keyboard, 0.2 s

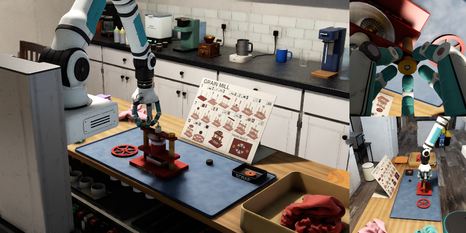R -114 626 1673, 0 100 0, -35 0 94, 33, tips 0 -25 147, 24 -8 146, 14 20 147, -14 20 147, -23 -8 146. Base. Camera 804, 0 34 94, 100 0 0

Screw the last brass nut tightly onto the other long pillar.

> s1 q23
